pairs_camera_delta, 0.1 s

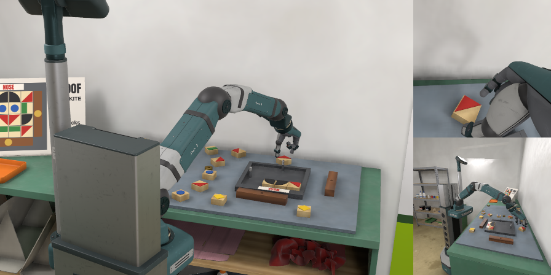R 284 53 2154, -16 84 53, 84 -17 52, 34, tips 15 13 125, 15 81 125, 6 43 74. Base. Camera 821, 2 -94 -33

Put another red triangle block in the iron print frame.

position x=-1 y=+20 z=+18 rotation rx=+0.1 ry=-0.4 rz=-0.2 grip=-1 thumb thumb_x=+0 thumb_y=+0 thumb_z=+0 index index_x=+0 index_y=+0 index_z=+0 middle middle_x=+0 middle_y=+0 middle_z=+0 | base forward=+0 left=+0 turn_left=+0.0
